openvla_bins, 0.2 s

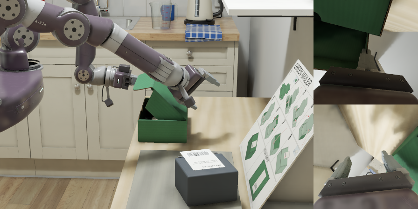R 143 -34 1596, 60 30 74, -66 70 26, 90. L -17 -72 1742, 99 15 2, 2 -25 97, 2. Base. Camera 1380, -1 -95 -30

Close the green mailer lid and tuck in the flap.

135 127 162 128 128 128 244 128 128 128 128 128 128 1 128 128 128
